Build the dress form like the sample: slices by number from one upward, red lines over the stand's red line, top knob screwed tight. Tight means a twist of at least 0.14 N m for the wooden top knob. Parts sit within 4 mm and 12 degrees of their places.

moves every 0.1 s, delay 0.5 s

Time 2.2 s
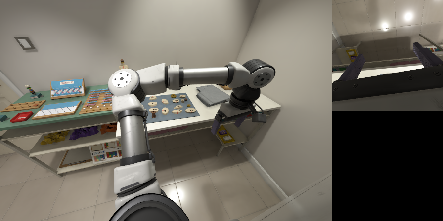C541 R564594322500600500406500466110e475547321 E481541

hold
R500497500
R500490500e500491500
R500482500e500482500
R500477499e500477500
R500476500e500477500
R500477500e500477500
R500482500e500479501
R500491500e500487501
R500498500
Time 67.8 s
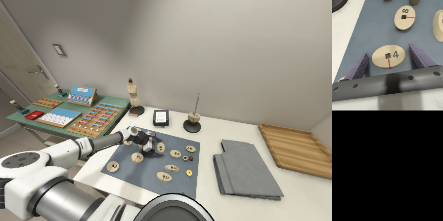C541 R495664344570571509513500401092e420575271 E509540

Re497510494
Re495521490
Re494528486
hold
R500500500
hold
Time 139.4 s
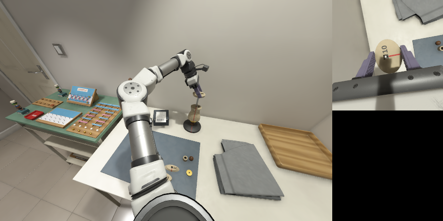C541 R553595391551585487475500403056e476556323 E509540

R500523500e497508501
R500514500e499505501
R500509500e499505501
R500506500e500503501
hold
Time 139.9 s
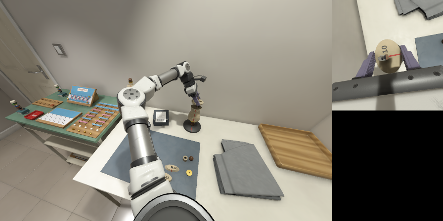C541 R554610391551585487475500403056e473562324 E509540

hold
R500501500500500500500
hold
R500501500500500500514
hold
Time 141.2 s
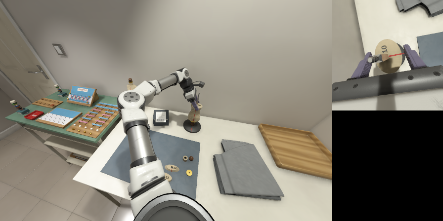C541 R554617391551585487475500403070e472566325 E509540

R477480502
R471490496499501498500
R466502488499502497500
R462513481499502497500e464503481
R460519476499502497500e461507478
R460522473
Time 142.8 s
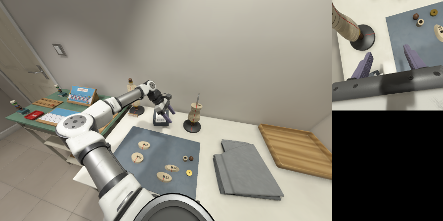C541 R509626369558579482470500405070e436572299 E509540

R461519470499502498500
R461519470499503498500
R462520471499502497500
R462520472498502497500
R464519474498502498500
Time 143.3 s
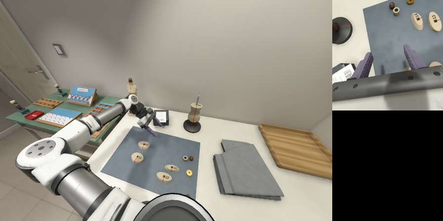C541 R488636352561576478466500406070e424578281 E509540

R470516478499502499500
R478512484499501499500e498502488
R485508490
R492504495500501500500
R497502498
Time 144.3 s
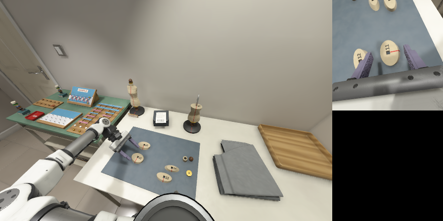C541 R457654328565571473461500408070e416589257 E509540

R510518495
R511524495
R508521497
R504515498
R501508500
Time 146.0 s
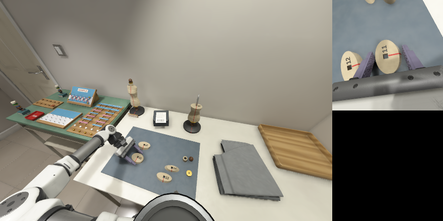C541 R461665325565571472461500408057e417595257 E509540

R505478504500499500500
R512472509
R524470516
R533469523500499499500
R538469527500498499500e505484526
R538468527e507484529
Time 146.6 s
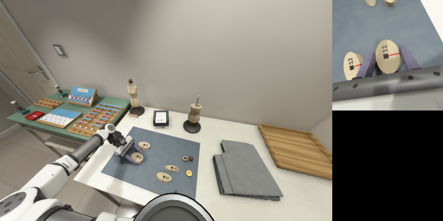C541 R461662326565571472461500408055e417594256 E509540

R538467526500499500500e509485529
R537467525500498500500
R537467525
R536465525
R536465525500499499500
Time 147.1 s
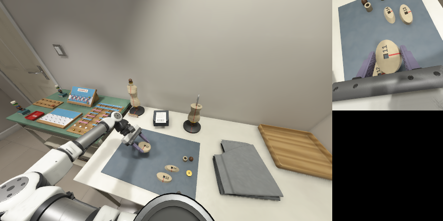C541 R475646335566571474463500407055e418586265 E509540

R536464525500498499500
R535464524e519481529
R535464524501499500500e521479528
R536464524501498500500e523481528
R536465524e525483527
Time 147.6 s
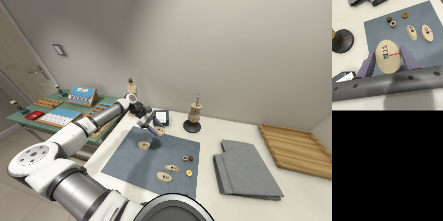C541 R495627350566571475465499407055e424577281 E509540

R536465525500498500500
R536466525
R537468526500498499500
R539471527500498499500
R541478528500498500500
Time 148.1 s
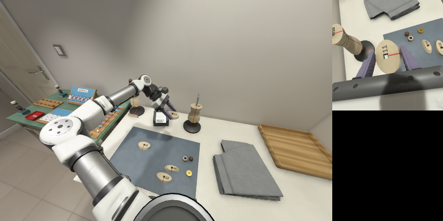C541 R514608363567571477467500406055e435568297 E509540

R541486529501497500500
R536500526501497500500
R529510521e529503516
R520509515500498500500
R513502509
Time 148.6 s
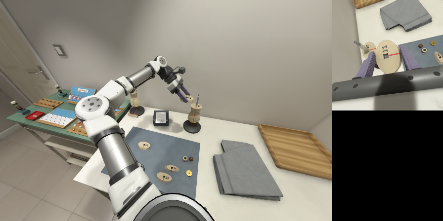C541 R534590377568570478470499405055e452561312 E509540

R506499504
hold
hold
hold
hold
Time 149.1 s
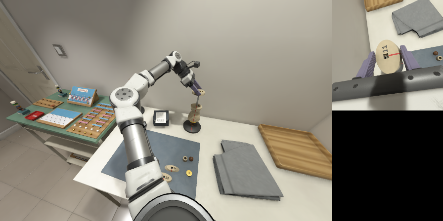C541 R552589390568570481473500404055e470560322 E509540

R499506501
R499512501
R499516501
R500518500
R500519500
R500520500
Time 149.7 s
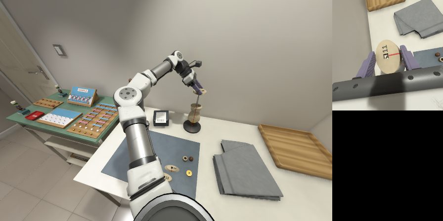C541 R554589391568571481474500404055e472561323 E509540

R500526500
R500532500
R500530500
R500523500
R500515500
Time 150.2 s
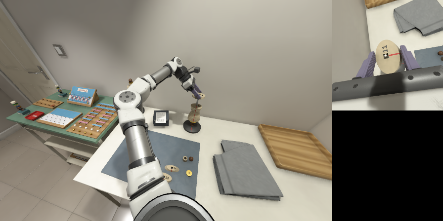C541 R553597391568571481474500404055e470565324 E509540

R500509500
R500504500
hold
hold
R500501500500501500511
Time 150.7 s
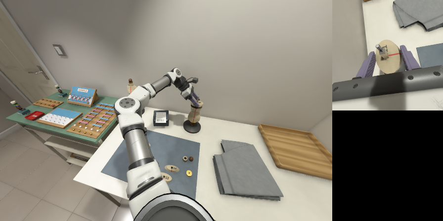C541 R553612391568571481474500404055e468572324 E509540

hold
R500500500500500500500
hold
hold
hold
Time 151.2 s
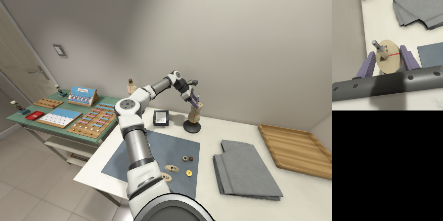C541 R553614391568571481474500404055e468573324 E509540

R498498500
R495493501e499494499
R489486503e498489497
R483479505
R477481503
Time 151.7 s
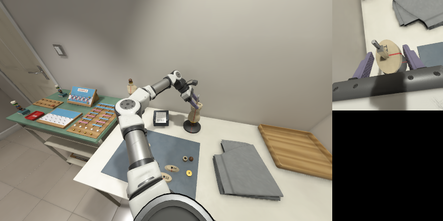C541 R553614391568571481473500404066e468573324 E509540

R473490498
R469503491
R464515484
R461523479
R461526478500499500500
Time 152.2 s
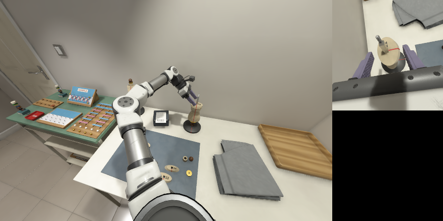C541 R548607392568571481473500404066e467570323 E509540

R461527478
R461527478e470510475
R460526478e472508473
R460526478
R460525478
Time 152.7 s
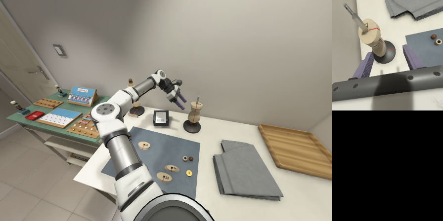C541 R529613385568571482474500404066e453571315 E509540

R460525478
R459524478
R458524478500499500500
R458524478e484509474
R459524479e486507475
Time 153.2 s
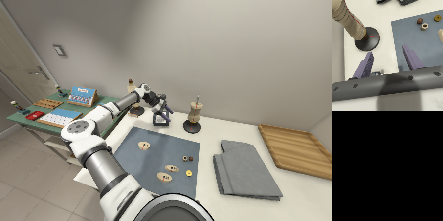C541 R508628373569571482474500403066e437578301 E509540

R459523479
R459523479
R463522481
R470519484
R478514488
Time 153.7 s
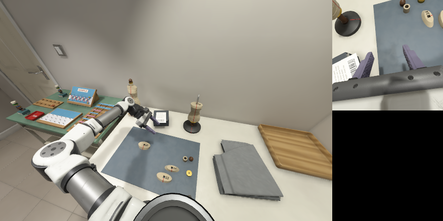C541 R485641360569571483475500403066e426584285 E509540

R485509492
R492505495
hold
hold
R500500501500499500500
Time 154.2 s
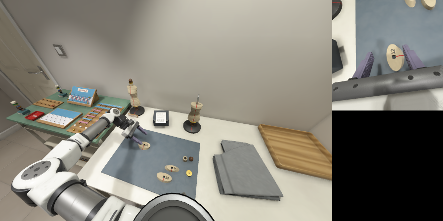C541 R466652350569570483475500403066e421590274 E509540

hold
hold
R503504499
R506510498
R510518497
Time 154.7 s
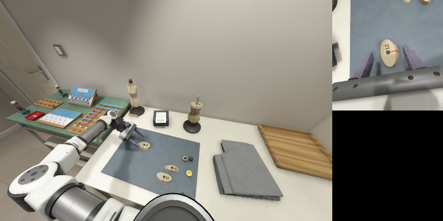C541 R463654348569571483475500403066e420591271 E509540

R511523498
R508521498
R504515499
R501508500
hold
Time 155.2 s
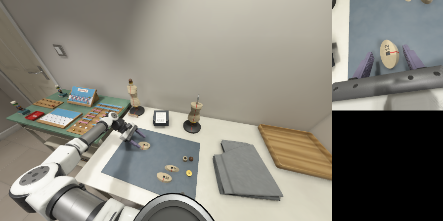C541 R465657348569571483476500403066e420592271 E509540

R500500500
hold
R500499500500500500460
R500500500500500500460
R500500500500500500460
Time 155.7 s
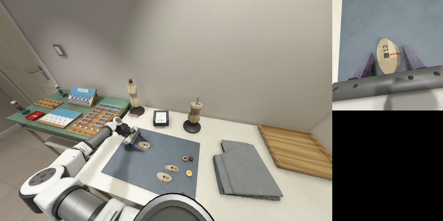C541 R468665347569570483476500403066e421597272 E509540

hold
R500500500500500500460
R500500500500500500490
R500499500500500500490
R500494500500500500490
R501486500e499490501
R506478503e499483503
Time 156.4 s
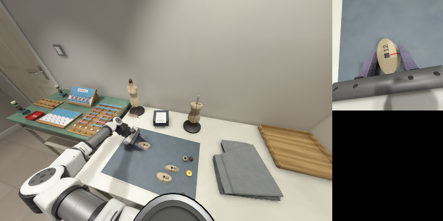C541 R468665347569571483476500403049e421597272 E509540

R513471507e500484505
R525467513e503485512
R534466517
R538465519
R539463519
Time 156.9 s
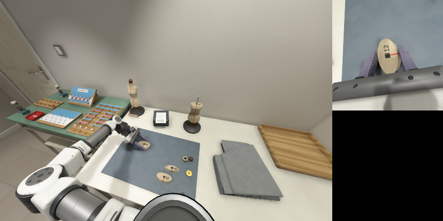C541 R468661347569571483476500403048e420596271 E509540

R538462518500501500500
R536461518
R535460517
R535460517e515480522
R535460517e517478522
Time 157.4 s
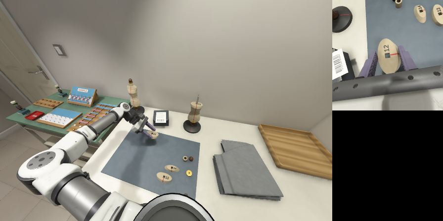C541 R484642356569571483476500403048e423586278 E509540

R535460516e519477522
R535460516
R534459517
R535460517
R536461517
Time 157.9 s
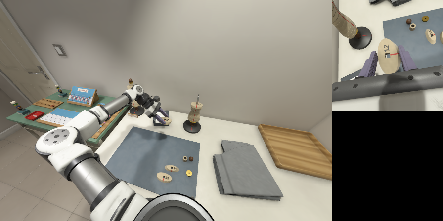C541 R503621366568571482475500403048e430576291 E509540

R538464519
R540468520
R543477522500501500500e540489526
R544488523e542494526
R539502522e537501522
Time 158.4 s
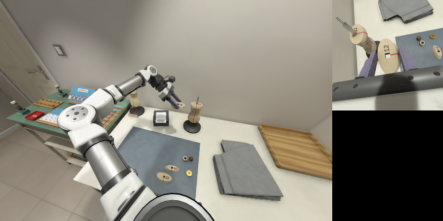C541 R522599375568571482475500403048e442565303 E509540

R531510518
R521508513
R513502508
R506499503
hold
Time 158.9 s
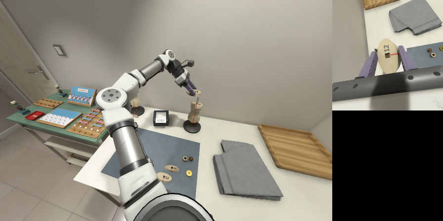C541 R545587386568571481474500404048e462558317 E509540

hold
hold
hold
R500505501
R501511502
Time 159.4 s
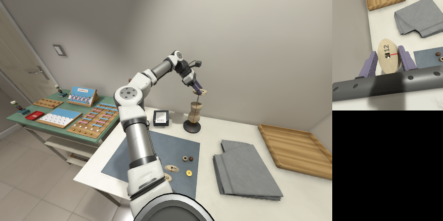C541 R553589391568571482474500403048e472560323 E509540

R501515501
R500516500
R499517500500499500500
R500519500
R500523500
R500526500
R500524500
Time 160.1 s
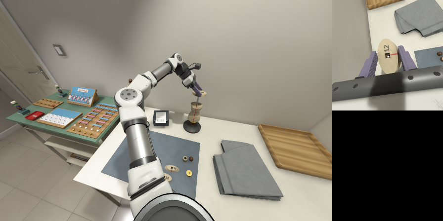C541 R554593392568571482474500403048e472562323 E509540

R500518500
R500512500
R500508500
R500505500
hold
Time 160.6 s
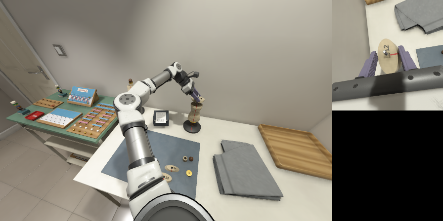C541 R553604392568571482475500403048e469568324 E509540

hold
R500502500500500500511
hold
hold
hold
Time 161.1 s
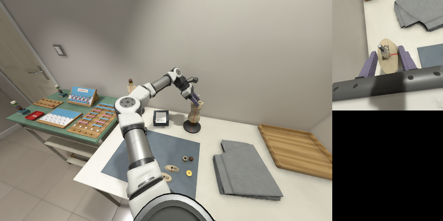C541 R553610392568571482475500403048e469571324 E509540

hold
hold
R498497501
R494493502
R489486503
R483478504
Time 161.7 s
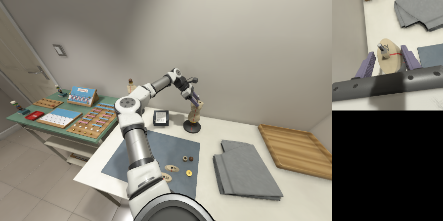C541 R553611392568571482475500403059e469571324 E509540

R478479501e493489495
R475489495e485491491
R474503485e474498486
R472515474e464502480
R472522467
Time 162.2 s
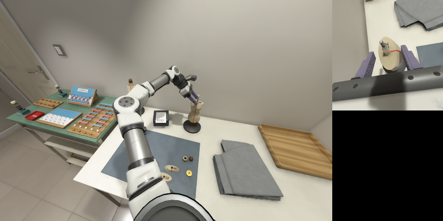C541 R550607393569571482475500403059e468570324 E509540

R474525463
R476527461500501500500
R478527460
R479525459e470506469
R480525458e472504467
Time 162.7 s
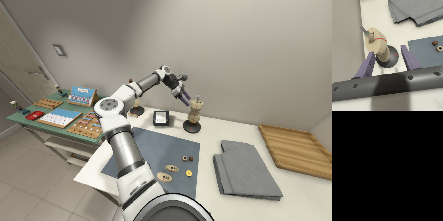C541 R536607385568571482475500403059e457567317 E509540

R481525457e474506466
R481524457e476507465
R481523457499501500500e478506464
R481523457
R482523457500501500500
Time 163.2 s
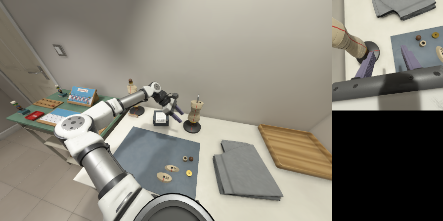C541 R524621363568571482475500403059e437572300 E509540

R481523457
R481523457
R481523457
R480523457499501500500e491503459
R480522458
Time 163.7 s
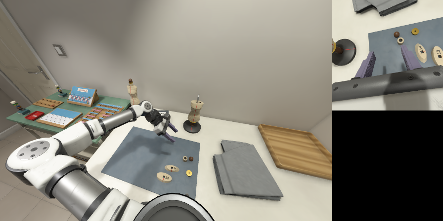C541 R514634340568571482474500403059e424575280 E509540

R481520462
R483518468
R487513477500501501500
R492508485
R496505492
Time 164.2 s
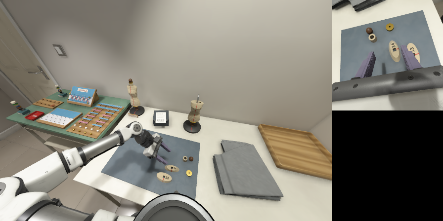C541 R503646316568570481473500404059e417579257 E509540

hold
hold
hold
R499500500500500500492
hold
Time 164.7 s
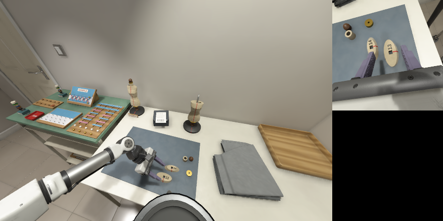C541 R497654302568571481473500404059e415580241 E509540

R500500500
hold
R502502500
R504507499
R508514498
R511522497
